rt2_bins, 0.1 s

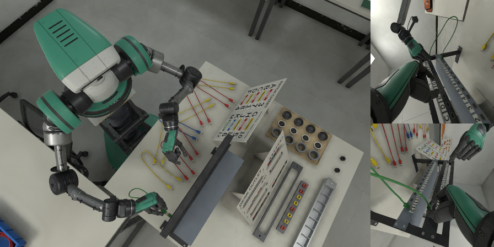R 638 -162 283, 77 13 -62, -14 99 3, 2, tips 15 35 124, 16 59 126, 7 45 63, -10 43 56, -22 41 51. L 542 37 320, 81 8 -57, -10 100 0, 15, tips 16 -25 124, 16 -68 125, 6 -43 74, -10 -40 66, -22 -39 60. Base. Camera 714 -104 1310, -26 25 -93, 70 71 0

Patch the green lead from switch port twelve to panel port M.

0 130 128 128 129 131 128 255 128 128 128 128 128 128 128 128 128 128 128 128 128 128 128 128 128 128 128 128 128 214 128 128 128 128 128 128 128 128 128 128 128 128 128 128 128 128 128 128
